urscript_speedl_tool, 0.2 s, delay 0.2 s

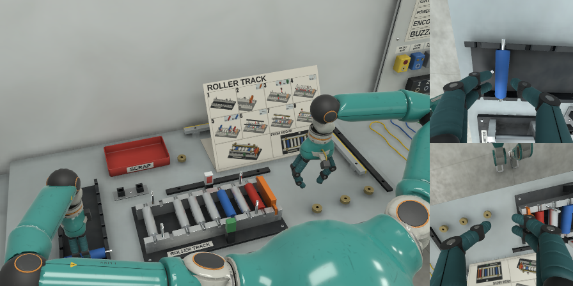R 269 831 889, -1 100 -1, -99 -1 -14, 35, tips 0 -26 145, 12 26 146, -12 26 146. L -347 938 737, 0 100 0, -31 0 95, 32, tips 0 25 146, 12 -24 147, -12 -24 147. Base. Camera 1003, 0 62 78, 100 0 0

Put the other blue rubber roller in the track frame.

speedl(in_tool([0.000, 0.000, 0.000, 0.00, 0.00, 0.00]), a=5) # right
rq_move(184) # right
set_thumb([0.000, 0.000, 0.000]) # right
set_index([0.000, 0.000, 0.000]) # right
set_middle([0.000, 0.000, 0.000]) # right
speedl(in_tool([-0.005, 0.000, 0.074, 0.00, 0.00, 0.00]), a=5) # left
rq_move(191) # left
set_thumb([0.000, 0.000, 0.000]) # left
set_index([0.000, 0.000, 0.000]) # left
set_middle([0.000, 0.000, 0.000]) # left
set_base([0.000, 0.000, 0.00])
